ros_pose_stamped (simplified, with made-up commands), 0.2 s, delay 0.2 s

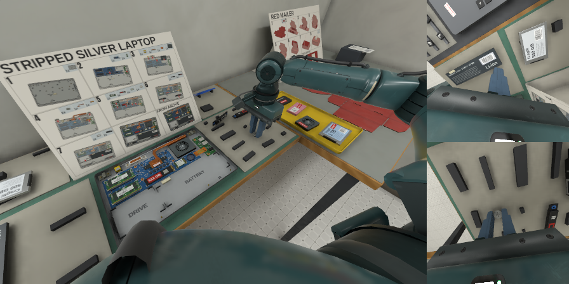R 447 -301 25, 0 -1 -100, 95 30 0, 18. L 368 369 110, -1 0 -100, 92 -38 -1, 0. Base. Head -20 46. Camera 105 -27 402, 66 -24 -72, -34 -94 0
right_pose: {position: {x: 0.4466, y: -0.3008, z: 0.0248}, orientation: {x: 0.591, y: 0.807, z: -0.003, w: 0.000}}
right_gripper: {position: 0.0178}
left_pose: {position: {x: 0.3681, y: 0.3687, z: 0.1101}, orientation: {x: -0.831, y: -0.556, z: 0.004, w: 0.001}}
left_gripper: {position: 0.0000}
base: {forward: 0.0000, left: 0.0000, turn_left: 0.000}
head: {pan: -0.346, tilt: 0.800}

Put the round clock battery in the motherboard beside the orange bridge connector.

right_pose: {position: {x: 0.4458, y: -0.2883, z: 0.0493}, orientation: {x: 0.591, y: 0.807, z: -0.003, w: 0.001}}
right_gripper: {position: 0.0090}
left_pose: {position: {x: 0.3679, y: 0.3685, z: 0.1101}, orientation: {x: -0.831, y: -0.556, z: 0.004, w: 0.001}}
left_gripper: {position: 0.0004}
